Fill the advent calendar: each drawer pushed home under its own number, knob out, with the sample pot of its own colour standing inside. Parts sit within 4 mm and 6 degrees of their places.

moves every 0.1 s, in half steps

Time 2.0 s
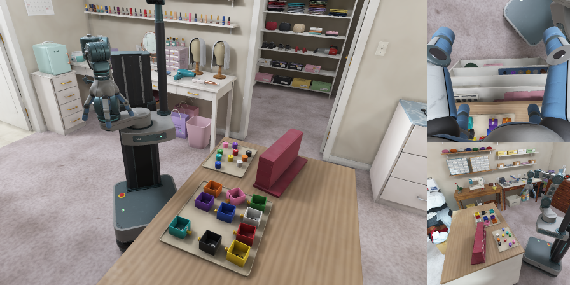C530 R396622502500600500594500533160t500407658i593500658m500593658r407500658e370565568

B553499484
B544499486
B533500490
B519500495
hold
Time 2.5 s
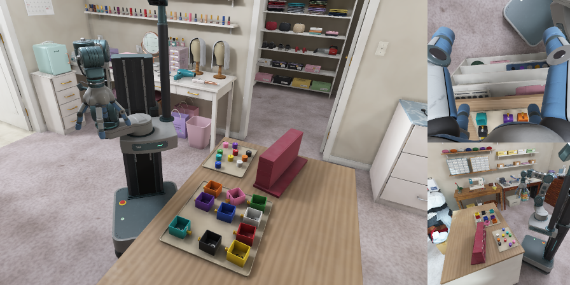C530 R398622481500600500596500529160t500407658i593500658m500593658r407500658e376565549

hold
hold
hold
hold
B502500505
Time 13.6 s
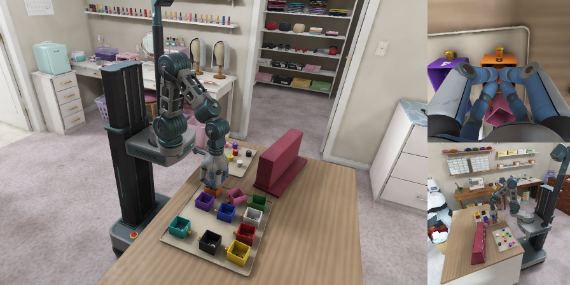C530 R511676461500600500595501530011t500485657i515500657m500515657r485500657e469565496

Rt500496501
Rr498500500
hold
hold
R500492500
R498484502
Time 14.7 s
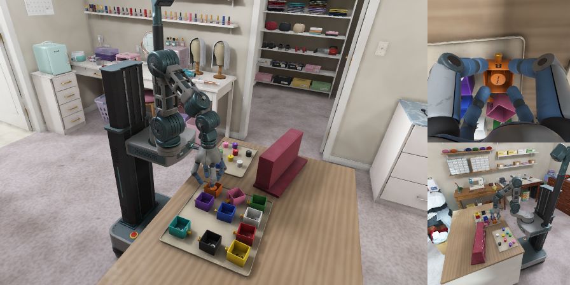C530 R505671464508600496595494530060t500460658i539500658m500538658r461500658e457564502

R456506520492500485500t500478500e402502495
R457506522494500487500t500488499e403502487
R467506521496500488500r495500500e426500490
R484502512e463498497
hold
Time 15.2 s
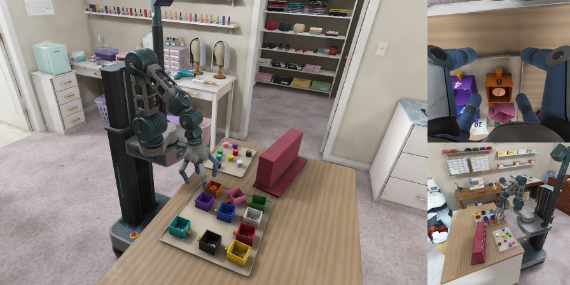C530 R497673468517598492594486530094t500443657i557500658m500557658r443500657e437564501

hold
R500500500500500500500
hold
R500502502
R500516500
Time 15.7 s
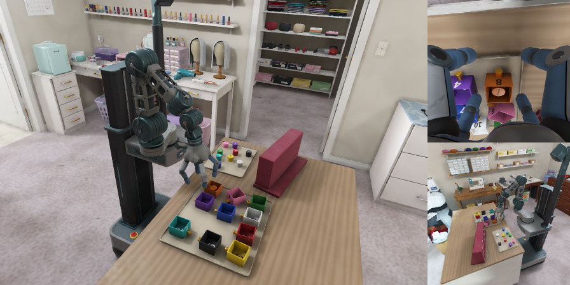C530 R497673468517598492594486530095t500443657i557500658m500557658r443500657e437564501

R502530500498498500500
R502534500
R500528500
R498516500
hold
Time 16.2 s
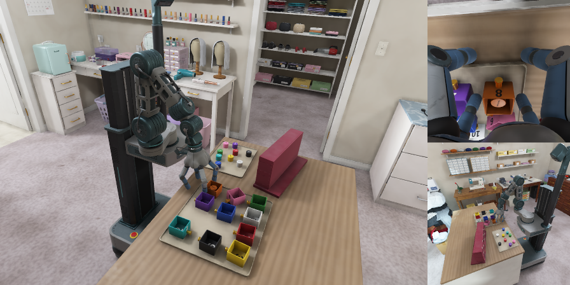C530 R498680468517598491594487531095t500443657i557500658m500557658r443500657e442564498

hold
R500500500t500505500i495500500m500495500r505500500
Rt500501500i498500500m500498500r502500500
Rt500505500i491500499m500491499r509500499
Rt500505500i495500500m500495500r505500500
Ri495500500m500495500r505500500
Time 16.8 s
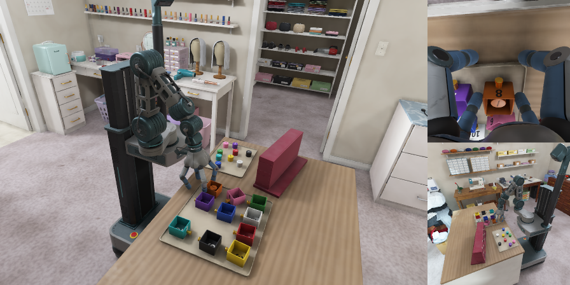C530 R498680468517598491594487531084t500448657i551500657m500551657r449500657e442564498

Rt500505500i496500500m500501500r499500500
Rt500501500m500496500r504500500
Rt500505499i490500498m500489498r511500498
Rt500509498i484500496m500481496r519500496
Rt500511498i483500496m500480496r520500496
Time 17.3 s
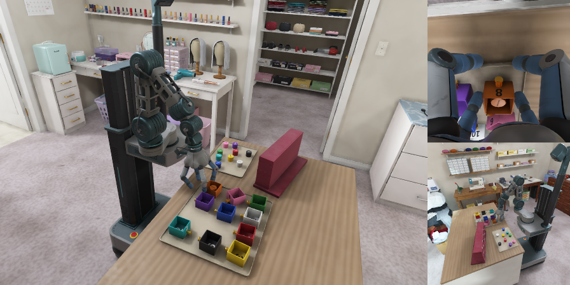C530 R498680468517598491594487531073t500457656i538500655m500549657r451500657e442564498

Rt500507498i489500497m500482496r518500496
Rt500494502i511500503m500497500r503500500
Rt500492502
Rm500496500r504500500
Rm500494500r506500500
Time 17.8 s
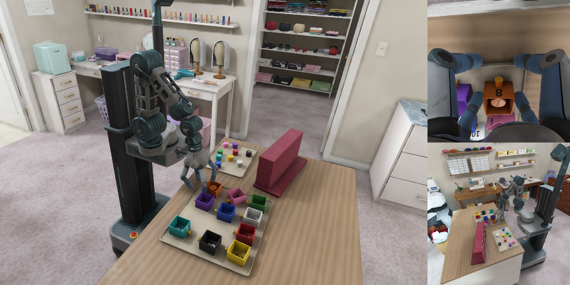C530 R498680468517598491594487531077t500454657i545500657m500550658r450500658e442564498

Rm500493500
R500496500500500498500r507500500
R500484500497500494500m500492499r508500499
R500468498497500492500m500491499r509500499
R500450498497500494500r509500499
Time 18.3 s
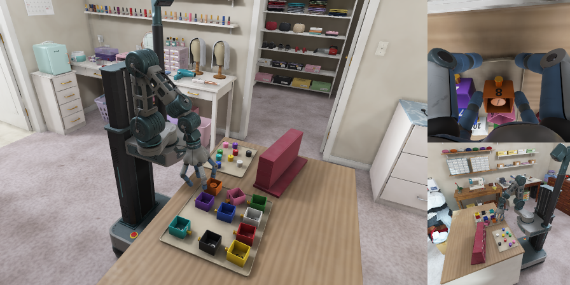C530 R498675468521597489594484531077t500454657i546500657m500550658r450500658e438564500

R500446500m500490498r510500498e452500515
R500456500500500498500m500490498r511500498e465500507
R498474500m500489498
R502490500r512500498
R502498500m500488498
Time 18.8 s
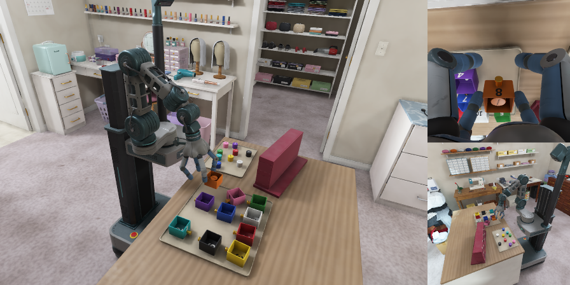C530 R498667468522597489593483531076t500454657i546500657m500549658r451500658e430564502

Rm500488497r513500497
Rm500487497
R502500502t500498500i502500500m500489497r512500497
R513496508500502500500
R527492518500504500500i502500500
R553484533500506500500m500488497
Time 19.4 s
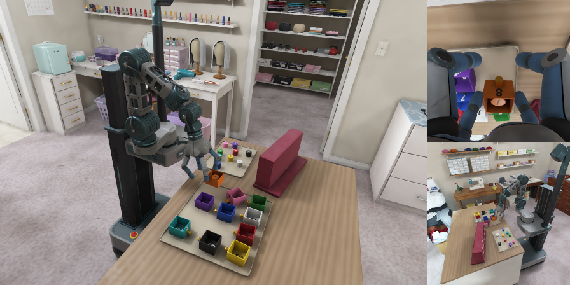C530 R500666469522597489594483530078t500452657i548500657m500550658r451500658e431564502

R575478548500506500500
R591474558498508500500
R596472563498508500500
R596472565500510498500m500487498
R596474563500510498500r513500498
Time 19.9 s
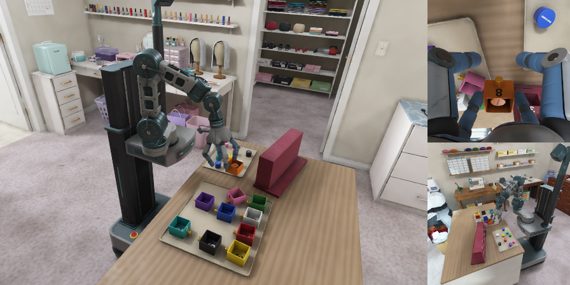C530 R523660484521597486596483523078t500452657i548500657m500549657r451500658e445564499

R593474562500508500500
R589474558500506500500r513500497
R569480545500506498500
R544488528
R520494513
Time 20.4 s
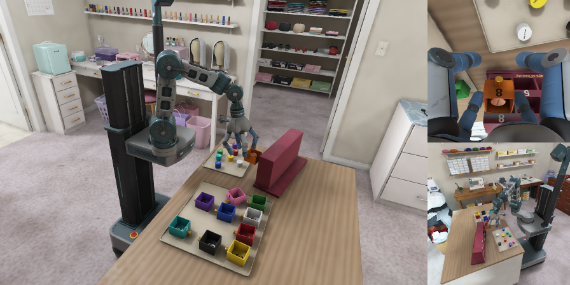C530 R543654498520597485597483517078t500452657i548500657m500549657r451500657e463565501

R506498503500500500500m500486497
R500498500
hold
hold
Rr514500497
R500502500m500485498
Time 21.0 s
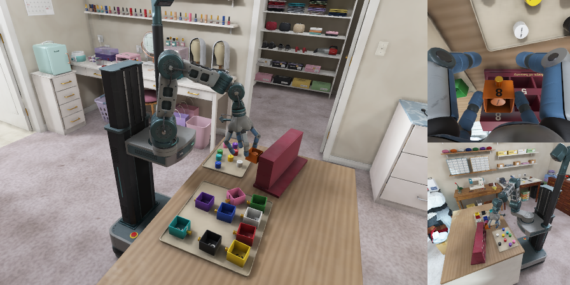C530 R543654498520597485597483517078t500452657i548500657m500549657r451500657e464565501

R500504498497500496500
R501508496495500495500
R503514495495498493500
R505518493495498493500m500485497
R505514493495500495500
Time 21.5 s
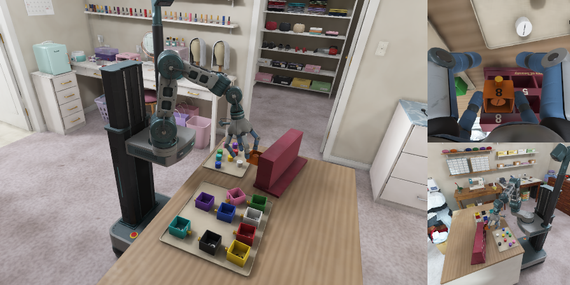C530 R544657497525595482596478518078t500452657i548500657m500549658r451500657e464565502

R505508493
R507506495
R509504495
R509498493503498504500m500484496r515500497
R511492492505498507500
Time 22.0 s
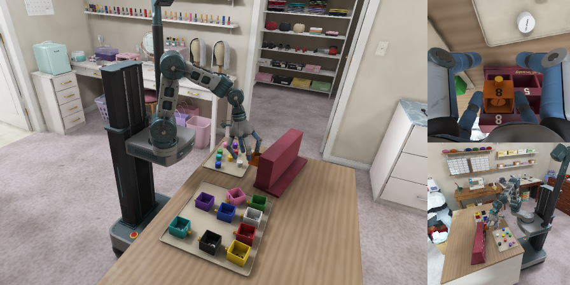C530 R546658495524596482596480519078t500452657i548500657m500549658r451500657e466565502

R515492490505500507500
R518492487505500505500
R520494485
R520498483
R516500488
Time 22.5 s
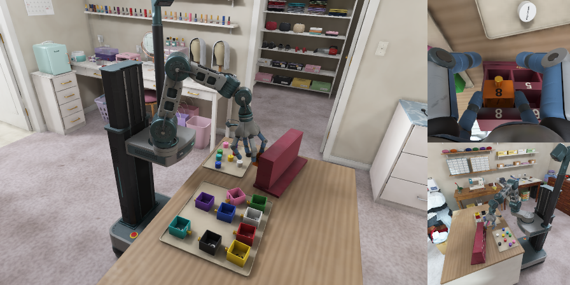C530 R551656492520597485597482518078t500452657i548500657m500549658r451500657e471566501

R509502493
R504500497500500500500r516500497
hold
Rm500484496
hold
Rt500497501i503500500m500486497r514500498
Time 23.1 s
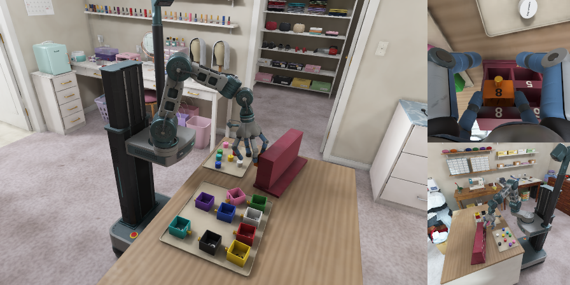C530 R552657491520597485597483518078t500452657i548500657m500549657r451500658e472566501

Rt500488500i512500500m500496498r504500499
Rt500489500m500499498r502500499
Rm500500499r501500499
Rm500501500r499500500
Rm500502500r498500500
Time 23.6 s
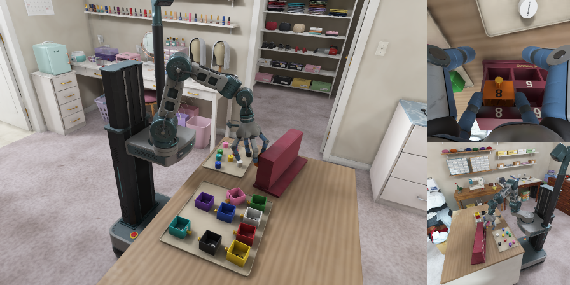C530 R552657491520597485597482518091t500441657i559500657m500551657r449500657e472566501

Rm500504500r497500500
Rm500505500r496500500
Rm500506501r494500500
Rm500505501r494500500
hold
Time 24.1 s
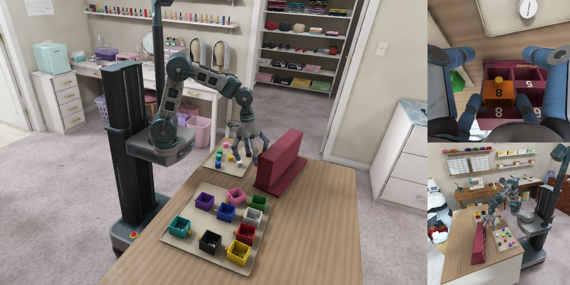C530 R552657491520597485597482518098t500441657i560500657m500558657r442500657e472566501

Rm500502500
hold
hold
R491500507
R480502517
R476506530498498498500
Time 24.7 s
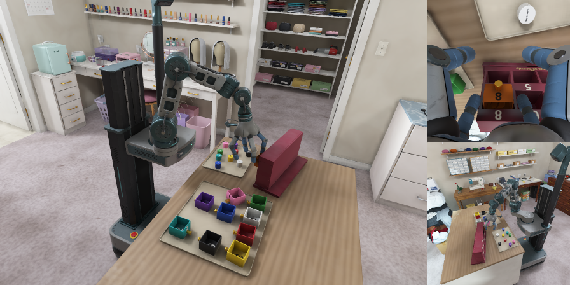C530 R549657493521597485597482519099t500441657i560500657m500559657r441500657e471566501

R479514541497496494500
R491522554495492493500
R501526554495492491500
R513522537495494493500
R518514512497496494500
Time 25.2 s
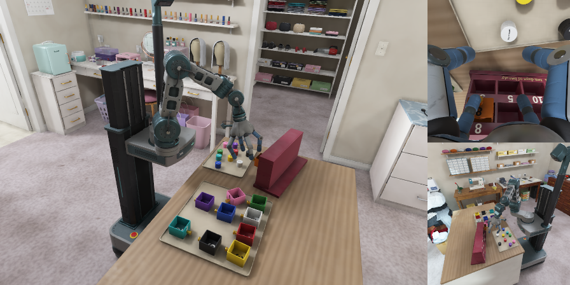C530 R549662504528594482594477525099t500441657i560500657m500559657r441500657e470565504

R525510492
R530510482
R526508482
R516504488
R507502493
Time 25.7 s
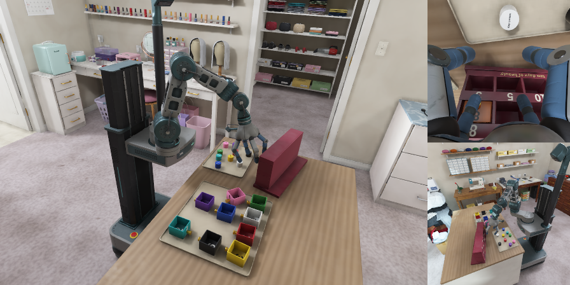C530 R555664501529594482594476525099t500441657i560500657m500559657r442500657e475566504

hold
hold
Rr497500500
hold
R492498497502502500500r496500501
R475496493504506499500r495500501
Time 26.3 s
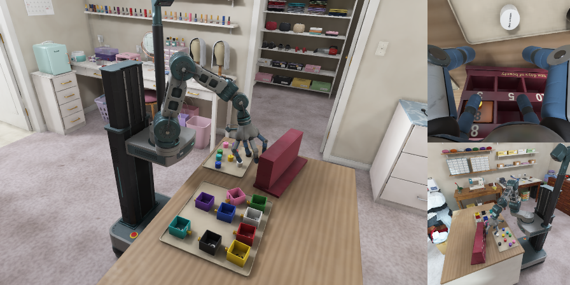C530 R554664500529594482594476524099t500441657i560500657m500559657r441500658e474566504

R454498474512516500500r497500500
R437500442520528499500r500500499
R428504415524536501500t500503500i496500500m500496500r504500500
R424504404526540500500t500506500i491500500m500491500r509500500
R424504404527542502500t500502500i497500500m500497500r503500500
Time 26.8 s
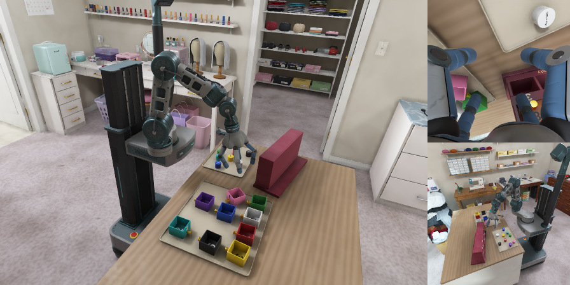C530 R537664483525596493596474491091t500444657i555500658m500555657r444500658e460565498

R424504402527542502500t500499500i501500500m500502500r499500500
R424506402527542504500i504500500r497500500
R426506401525542507500
R426506401525544509500e484512456
R426506401525544509500
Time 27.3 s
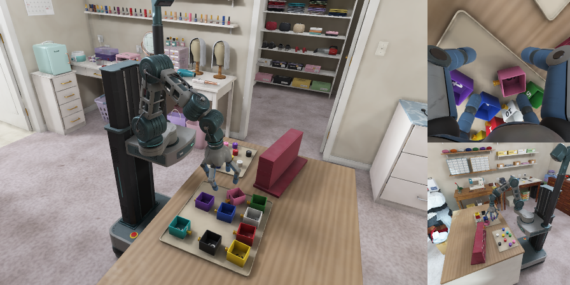C530 R517666457520598507585486450096t500442657i558500658m500558657r442500658e453566489

R424506402523542509500
R426506403522542511500
R426506403522542511500
R426506401522544513500
R426506403522542515500
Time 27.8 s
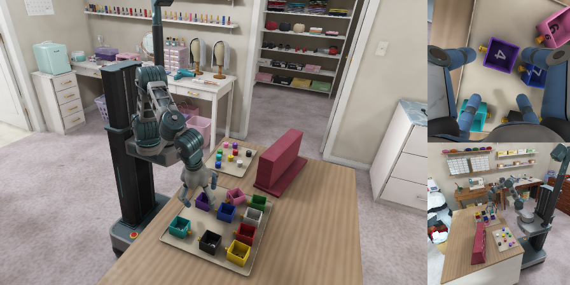C530 R497667431515597521559508420097t500442657i558500657m500558657r442500658e451572472

R431506409520540515500
R441506423516534512500
R458504445509524509500
R477502469505512507500
R492500489503504504500
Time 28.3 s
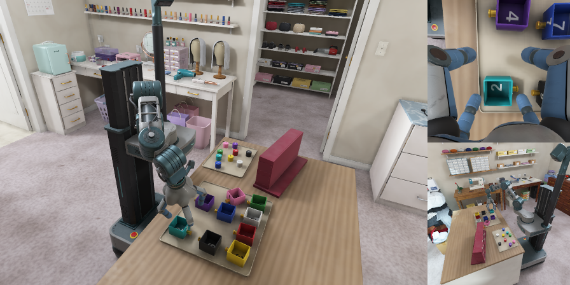C530 R485668416512595529539522411097t500442657i558500657m500558657r442500658e451581457

hold
hold
hold
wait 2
R502498500
hold
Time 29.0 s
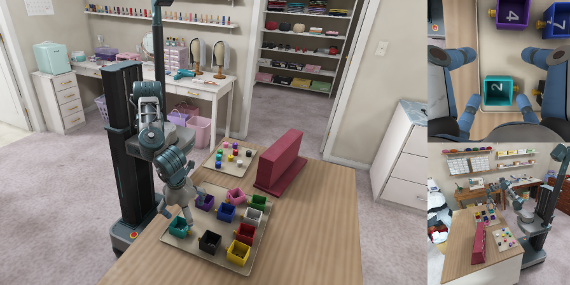C530 R485668416512595529539522411097t500442657i558500657m500558657r442500658e451581457

R502500500
hold
hold
R498516500500502500500
R498532500e491510495
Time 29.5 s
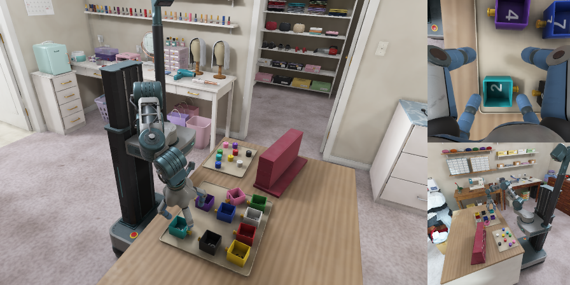C530 R485670416512595529538522410097t500442657i558500657m500558657r442500658e451581456

R498536500
R498528500
R500516500
hold
hold
Rt500505500i495500500m500495500r505500500
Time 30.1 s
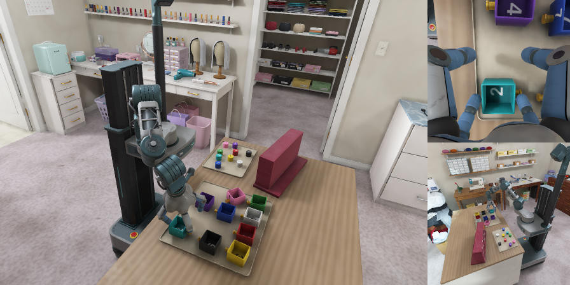C530 R485675416512595529538522410097t500442657i558500657m500558657r442500658e451583455

hold
Rt500505500i495500500m500495500r505500500
Rt500505500i495500500m500495500r505500500
Rt500505500i495500500m500495500r505500500
Rt500501500i499500500m500499500r501500500
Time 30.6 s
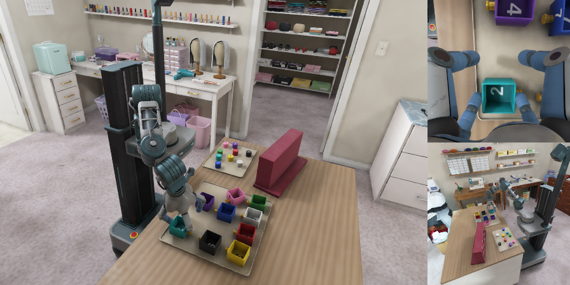C530 R485675416512595528538522410084t500450657i551500658m500553658r447500658e451583455

Rt500502499i495500499m500494499r506500499
Rt500506499i489500498m500487498r513500498
Rt500511498i482500496m500480496r520500496
hold
Rt500496501i506500501m500497500r503500500
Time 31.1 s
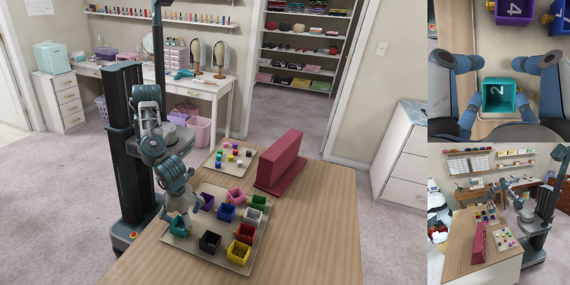C530 R485675416512595529538522410073t500458656i539500655m500550657r450500657e451583455

Ri512500503r503500500
Rm500496500r504500500
hold
Rm500494499r506500499
Rm500493499r507500499
R500496500r508500499
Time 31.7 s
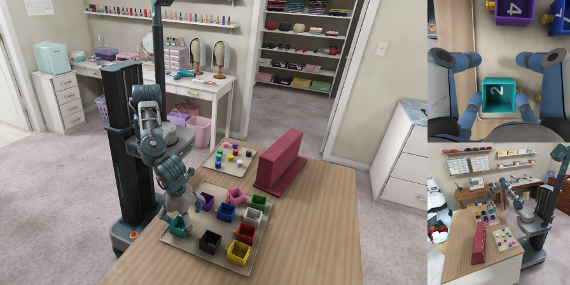C530 R485675416512595529538522410080t500452657i548500658m500551658r448500658e451583455

R500490500500502500500m500492499r508500499
R500482500m500491499r509500499
R500470502r509500499
R500460500m500490499r510500499
R498452500
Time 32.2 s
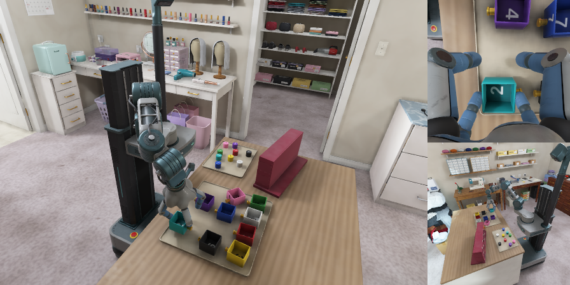C530 R485669416512595528538522410080t500452657i548500658m500551658r449500658e450581456

R498456500m500489499r511500498
R500468500500500500500
R500482500m500488498r512500498
hold
Rm500487498r512500498
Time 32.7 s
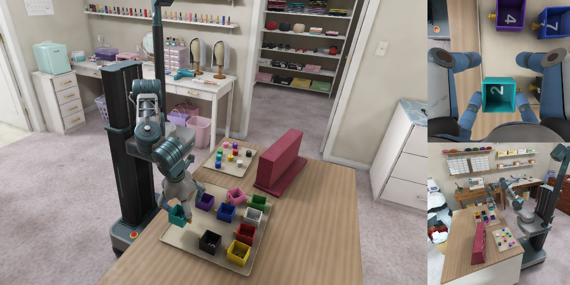C530 R485662416512595528537522410080t500452657i548500658m500551658r449500658e451579457

Rm500486498r513500498
hold
R500500500500498500500t500498500i502500500m500488498r512500498
R500504500500490500500
R498508498500478500500m500488497
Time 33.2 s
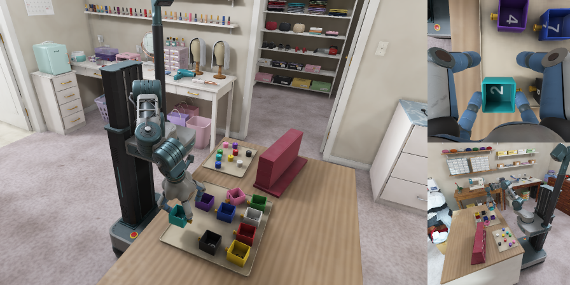C530 R485662416511595529542522412081t500450657i549500658m500551658r449500658e451580457

R494516497500460500500r512500497
R489522495500444498500m500487497
R487526496500436498500e496534482
R485526494500432500500r513500497e492544487
R487528496500436500500e493550491
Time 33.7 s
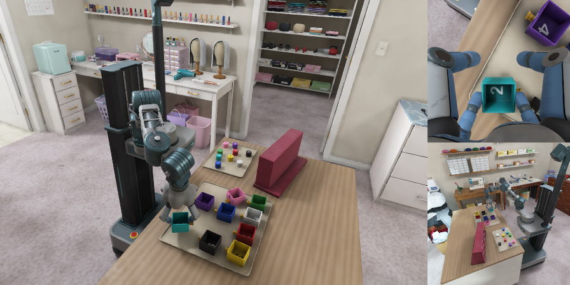C530 R481669415496595531581521446081t500450657i549500658m500550658r449500657e451587453

R492528497500444500500r513500498e492556497
R494526499500460500500
R496524499500478500500
R498518498
R500512500498498500500t500494500i507500500m500493498r507500499
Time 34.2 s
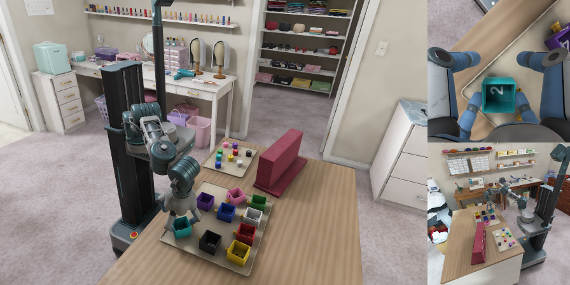C530 R480675414488595529592521468081t500450657i550500658m500550657r449500657e449598452

R500506500t500489500i511500500m500499499r501500499
Rm500501499r499500500
Rm500502500r498500500
Rm500503500r497500500
Rm500504500r496500500
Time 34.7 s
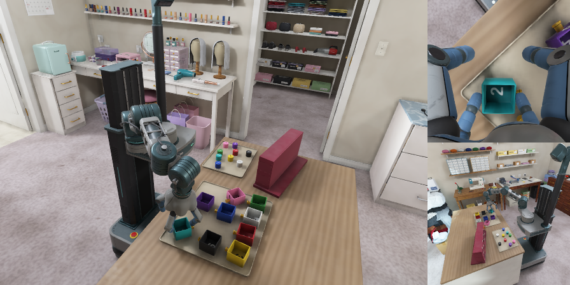C530 R480675414488595528592521468096t500439657i560500658m500554657r446500657e449600452

Rm500505500r495500500
Rm500505500r495500500
Rm500504500r496500500
Rr497500500
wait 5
R498500500
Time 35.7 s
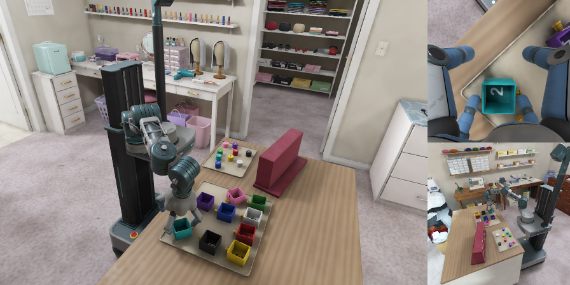C530 R480675414488595528592521468101t500439657i560500658m500560657r440500657e449600452

hold
hold
hold
R502474502
R505450505t500506500i494500500m500494500r506500500
